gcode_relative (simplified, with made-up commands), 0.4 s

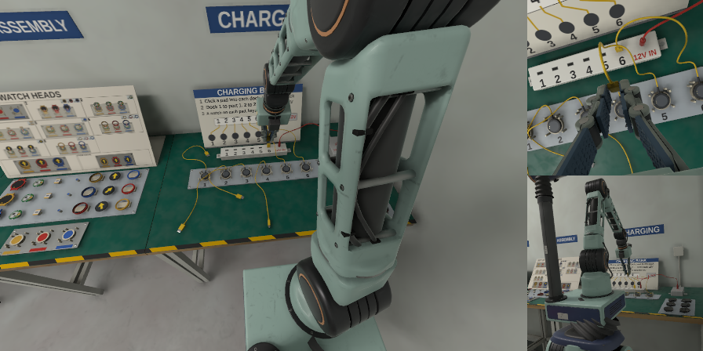R 542 48 167, 35 2 -94, -1 -100 -3, 14. Base. Camera -6 127 651, 60 -7 -79, -11 -99 0

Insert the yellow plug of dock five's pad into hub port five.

G91 G1 X57.2 Y18.9 Z-40.9 A0.3 B-14.5 C-0.3 S0.0
